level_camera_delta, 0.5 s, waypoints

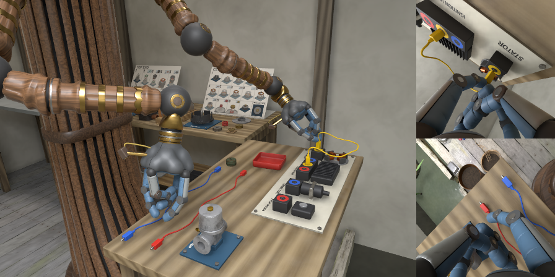R -141 442 693, -17 94 -29, 49 34 80, 0, tips 0 33 117, 17 0 178, 1 -8 151, -17 0 178. L 399 437 1161, 50 65 -58, -43 76 48, 0, tips 0 -32 116, 10 -1 175, 0 9 151, -10 -1 175. Base. Camera 1323, -2 34 94, 100 5 0

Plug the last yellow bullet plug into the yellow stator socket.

R500500500t500501505i500500500m500489490r500500500 L499507501500500500500t500498505i480500486m500513487r520501486 B500500500
